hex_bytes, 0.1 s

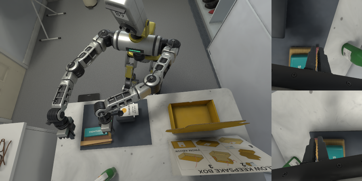R -449 810 66, 0 91 -41, -12 41 91, 7. L -206 810 93, 9 91 -40, 8 -40 -91, 6. Base. Camera 910, -8 91 40, 100 8 0

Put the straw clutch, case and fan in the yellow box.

7DB85B8BF800800800EC67E17A58C2800800800ED6800800800
